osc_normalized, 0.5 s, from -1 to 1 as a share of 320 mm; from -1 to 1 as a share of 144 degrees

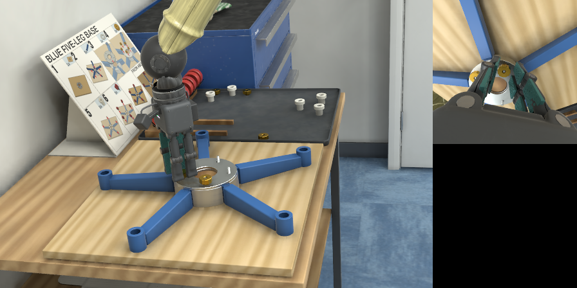R 785 -46 92, -1 0 -100, 57 -82 0, 30. Base. Camera 481 1058 657, 18 -89 -42, -98 -15 -10

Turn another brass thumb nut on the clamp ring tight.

[0.002, -0.004, 0.001, 0.000, 0.000, 0.438, 0.46, 0.000, 0.000, 0.000]
